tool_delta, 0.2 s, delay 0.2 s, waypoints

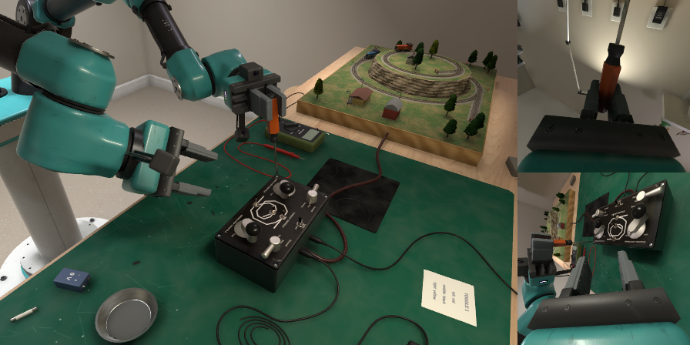R -73 316 418, 81 50 30, -13 66 -74, 44. L 36 259 541, 50 -3 -87, 87 -7 50, 17. Camera 465, 3 60 80, 100 -4 0

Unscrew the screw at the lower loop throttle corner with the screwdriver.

R500500500500500499500 L500497499538499506483
